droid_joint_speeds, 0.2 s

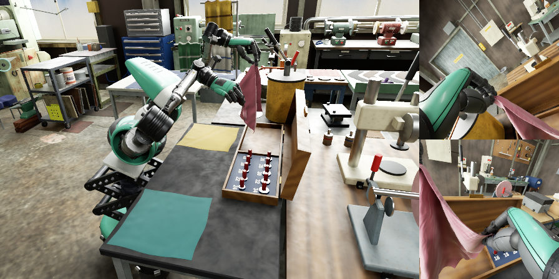R joints 161 37 -87 108 70 -102 113, 581 -98 228, 55 17 -82, 67 -67 31, 0, tips 14 40 126, 24 49 125, 7 53 127, -10 43 56, -22 42 51. L joints 158 13 -71 67 63 -93 48, 627 14 360, 49 2 -87, -87 2 -49, 0, tips 15 -46 122, 24 -53 126, 5 -51 125, -10 -43 56, -22 -42 51. Torso joints 40. Base. Camera 633 -1125 606, -16 87 -47, 99 16 -3

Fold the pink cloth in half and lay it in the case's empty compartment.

[-0.18, 0.10, 0.26, -0.18, -0.08, 0.15, -0.94, 1.00, 0.000, 0.000, 0.000, 0.000, 0.000, 0.000, 0.000, 0.000, 0.000, 0.000, 0.000, 0.000, 0.000, 0.000, 0.000, -0.26, 0.26, 0.22, 0.29, -0.01, -0.03, -0.14, 1.00, 0.000, 0.000, 0.000, 0.000, 0.000, 0.000, 0.000, 0.000, 0.000, 0.000, 0.000, 0.000, 0.000, 0.000, 0.000, 0.001, 0.000, 0.000, 0.00]
